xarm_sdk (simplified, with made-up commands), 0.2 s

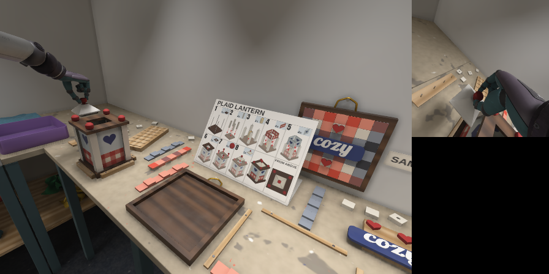R 500 599 253, 19 8 -98, 90 38 20, 10, tips 15 31 124, 15 66 125, 6 45 63, -10 42 56, -22 41 51. Base. Camera 265 -339 466, 67 62 -41, 69 -72 4
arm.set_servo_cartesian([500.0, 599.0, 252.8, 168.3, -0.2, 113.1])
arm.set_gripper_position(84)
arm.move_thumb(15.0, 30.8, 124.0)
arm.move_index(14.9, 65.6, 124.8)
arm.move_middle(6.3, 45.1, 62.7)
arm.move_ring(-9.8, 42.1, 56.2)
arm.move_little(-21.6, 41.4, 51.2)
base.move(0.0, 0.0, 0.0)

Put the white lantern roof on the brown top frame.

arm.set_servo_cartesian([500.3, 552.0, 311.5, 169.4, 0.0, 113.6])
arm.set_gripper_position(0)
arm.move_thumb(16.1, 46.7, 119.3)
arm.move_index(17.2, 50.5, 120.3)
arm.move_middle(6.3, 44.4, 62.4)
arm.move_ring(-10.0, 41.9, 56.3)
arm.move_little(-20.9, 40.5, 51.8)
base.move(0.1, 0.1, 0.0)
